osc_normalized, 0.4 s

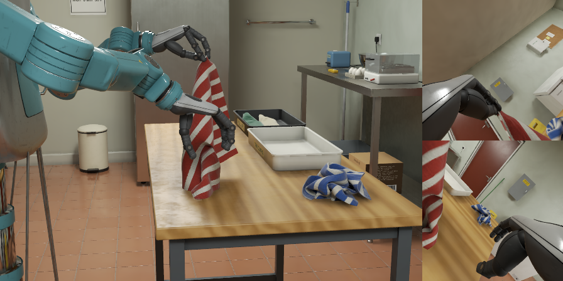R 514 -149 149, 21 4 -98, 96 16 22, 59, tips 15 9 124, 21 84 125, 4 84 125. L 535 136 324, 78 -19 -60, -58 14 -80, 0, tips 10 -44 123, 20 -43 123, 4 -53 126. Base. Camera 372 -1407 437, 11 97 -21, 99 -12 -1

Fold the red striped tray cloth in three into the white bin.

[-0.031, -0.004, 0.011, 0.010, -0.035, 0.021, -0.24, 0.000, 0.000, 0.000, 0.000, 0.000, 0.000, 0.000, 0.000, 0.000, 0.069, 0.021, 0.152, -0.001, -0.030, -0.013, 1.00, 0.000, 0.000, 0.000, 0.000, 0.000, 0.000, 0.000, 0.000, 0.000, 0.000, 0.000, 0.000]
